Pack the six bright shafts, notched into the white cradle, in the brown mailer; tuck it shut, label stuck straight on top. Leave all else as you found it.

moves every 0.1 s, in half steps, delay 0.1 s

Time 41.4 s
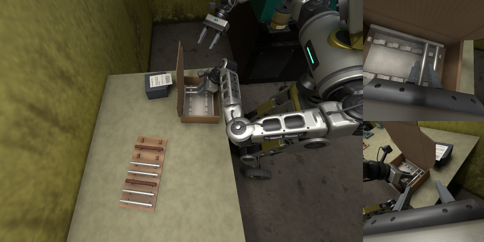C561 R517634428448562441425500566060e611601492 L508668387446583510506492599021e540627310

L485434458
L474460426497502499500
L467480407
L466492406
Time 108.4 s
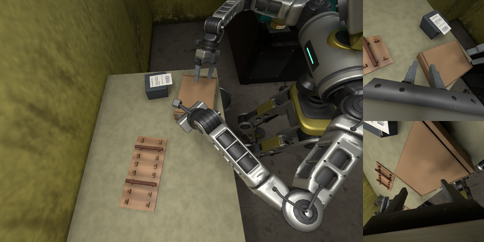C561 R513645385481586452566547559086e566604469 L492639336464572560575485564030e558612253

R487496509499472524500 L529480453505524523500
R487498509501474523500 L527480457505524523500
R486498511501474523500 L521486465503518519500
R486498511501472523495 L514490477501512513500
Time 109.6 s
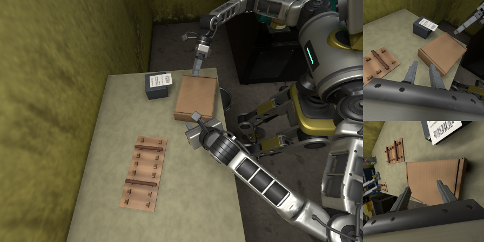C561 R503644392470574439488560579067e572609474 L499634324464562570589500546030e575610241

R486500511507476526500
R486500511507476526494
R486500511507476526500
R486500511508478523500
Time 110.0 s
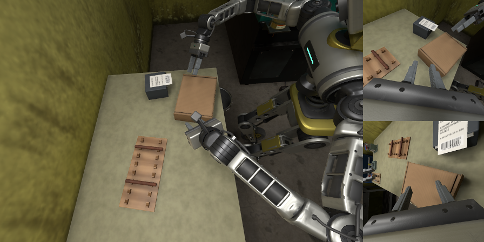C561 R500644395467571437463551577061e573611475 L499634324464562570589500546030e575610241

R491500508505486516500
hold
hold
hold
R493502504505492511500
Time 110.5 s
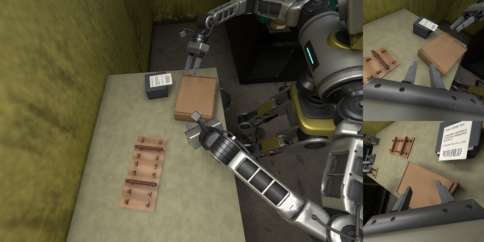C561 R499644396466569437451545575061e574612475 L499634324464562570589500546030e575610241

R488502510508482523500
R486502511510478527500
R486502511510478527500e504500502
R486502511510478527500
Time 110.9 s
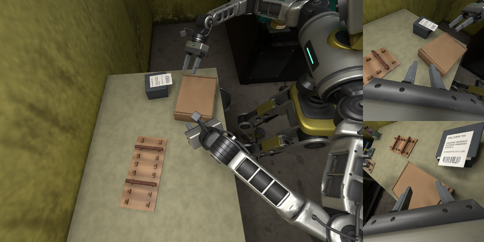C561 R497644398464568436438534571061e575613475 L499634324464562570589500546030e575610241

R485502514513480527500
R485504514513482527500
R484504512511482528500
R484502512511482528500
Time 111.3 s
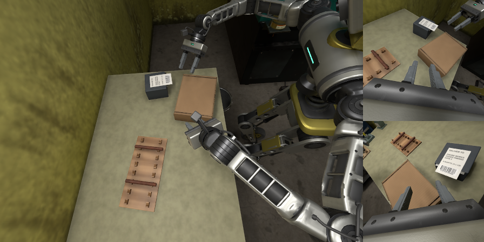C561 R493645401460565436423513562061e575613476 L499634324464562570589500546030e575609241

R486502511514482529500
R484502512514484529500
R484504512514484529500
R486504511514484529500
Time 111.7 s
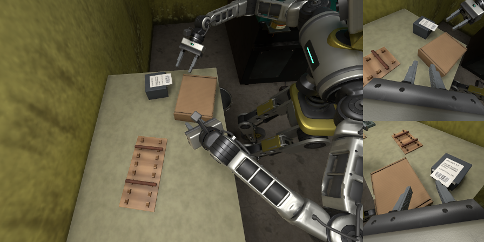C561 R490645403454562436415489551061e576615476 L499634324464562570589500546030e575609241

R486504511514484529500
R484502512512484530500
R486504511514484529500
R486504511514486529500
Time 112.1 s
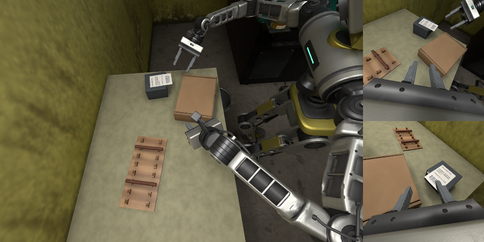C561 R487646406448557436414465538061e578617476 L499634324464562570589500546030e575609241

R486502511512486530500
R484502512514484529500
R484504512514484529500
R486502511514484529500
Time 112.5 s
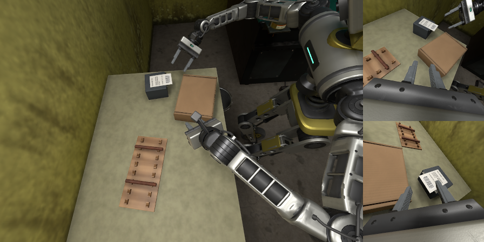C561 R483647409443552436421443523061e579620476 L499634324464562570589500546030e575609241

R488504510514484529500
R485502510512484530500
R485504510512484530500
R484506508514486529500
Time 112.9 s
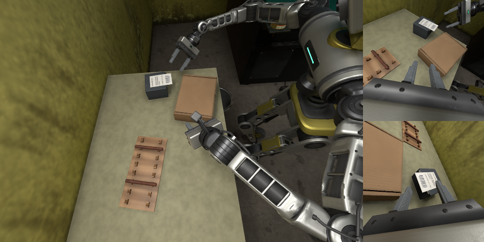C561 R480647411441545433434425508061e580624475 L499634324464562570589500546030e575609241

R482510502513488527500
R480514491509490518500
R480518484
R487512487501498502500
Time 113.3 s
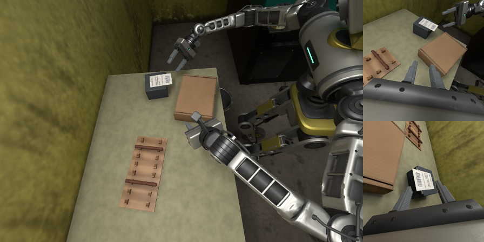C561 R476649411439539431449414496061e578628472 L499634324464562570589500546030e575609241

R495504496501500502500
hold
hold
hold
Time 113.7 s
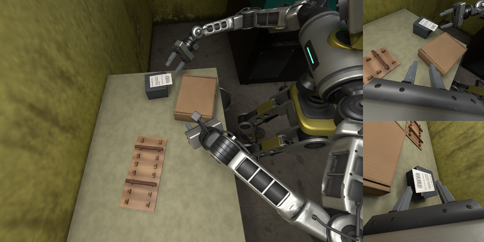C561 R475651410439539431450413495061e577629470 L499634324464562570589500546030e575609241

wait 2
R491506489500498500500
R482514479500496500500
R476518473500496500500
R476518473
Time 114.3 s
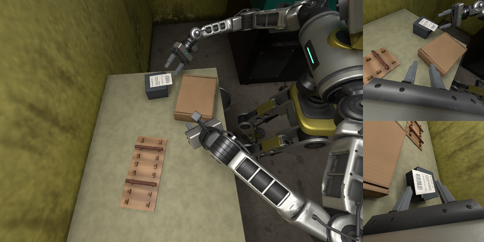C561 R473652407440539430450413494061e574630467 L499634324464562570589500546030e575609241

R479514475500498500500
R486510483
R499504491
R510502501500500500477
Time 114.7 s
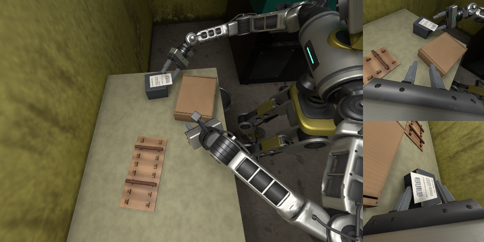C561 R468656402441539429450413493061e570632462 L499634324464562570589500546030e575609241

R514500503
R511500502500502500460
R506500501500502500480
R503500501500500500500
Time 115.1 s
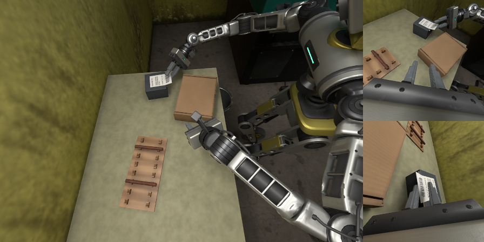C561 R470656402441539430450413493018e571632463 L499634324464562570589500546030e575609241

hold
hold
R500500500500500500482
hold
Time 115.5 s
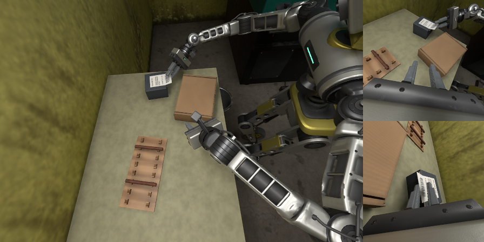C561 R471656402441539430451413493018e572632464 L499634324464562570589500546030e575609241

hold
hold
hold
hold
R515486502
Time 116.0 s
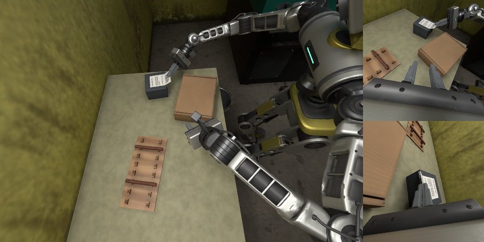C561 R471656402441539430451413493000e572632464 L499634324464562570589500546030e575609241

R534468505
R550452508
R550440508e531458549
R554430503499500498500e533452548
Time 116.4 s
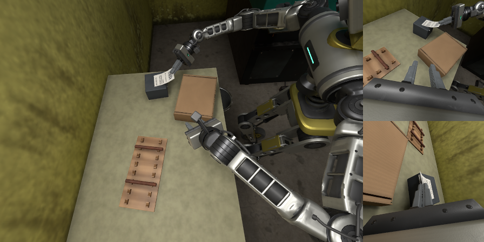C561 R477649403441539430451413493000e576629470 L499634324464562570589500546030e575609241

R558420498500502496500
R559430481500508488500
R557448459499514477500
R544468443498518471500
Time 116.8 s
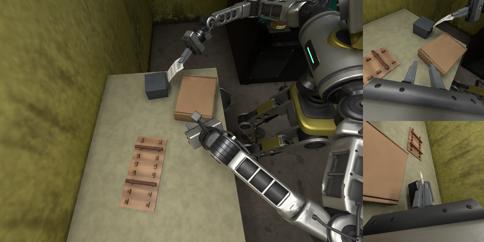C561 R490634402440542432447415495000e582618479 L499634324464562570589500546030e575609241

R535484440497520469500
R529494438498520468500
R528494439499522469500
R528494439498522471500
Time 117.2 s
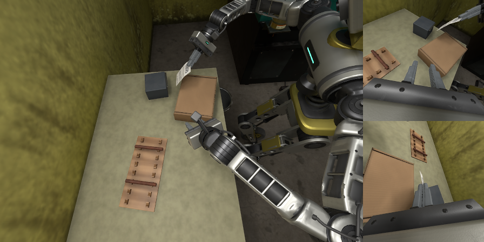C561 R498629389442555440429430504000e576612477 L499634324464562570589500546030e575609241

R527498445497520473500
R518512462500512481500
R511522481500506488500
R503518493
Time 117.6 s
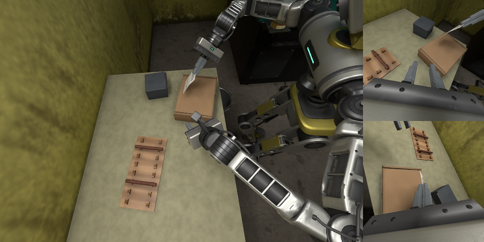C561 R504630378445565447419444515000e567611469 L499634324464562570589500546030e575609241

hold
hold
hold
hold
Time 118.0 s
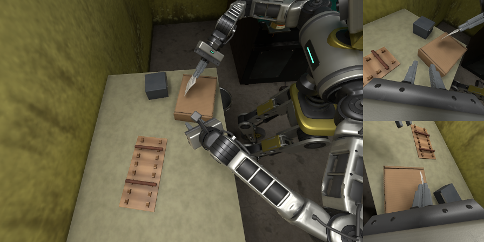C561 R504632377446566448418446516000e566612468 L499634324464562570589500546030e575609241

hold
hold
R502514503
R504528507
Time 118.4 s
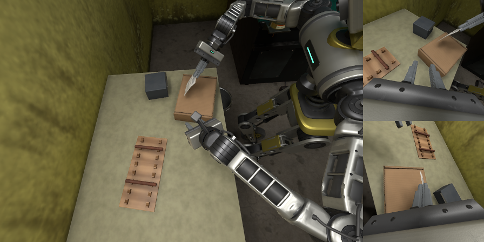C561 R504632377446566448418446516000e566612468 L499634324464562570589500546030e575609241

R505534504500498500500
R507534500
R515532498
R521528496
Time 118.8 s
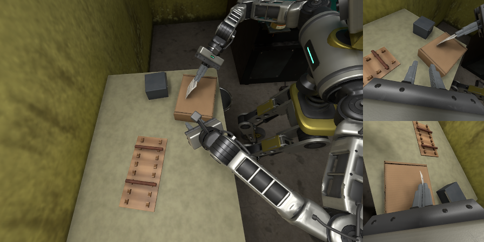C561 R506639378447566447418446515000e569615469 L499634324464562570589500546030e575609241

R523528495
R521528496
R519530497
R519530497
